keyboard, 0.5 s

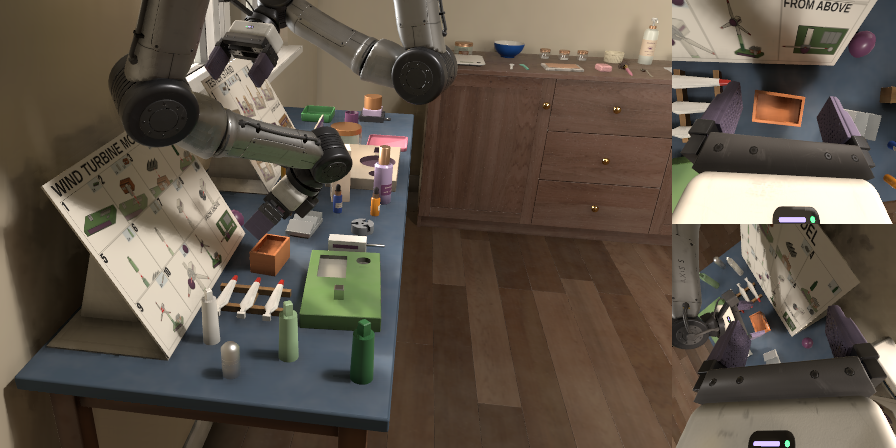R -183 248 1171, -40 65 -65, -85 0 53, 94. L -115 482 1038, -62 77 18, 28 0 96, 94. Base. Camera 581, 1 43 90, 100 -3 0

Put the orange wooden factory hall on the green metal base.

L> a1 f21
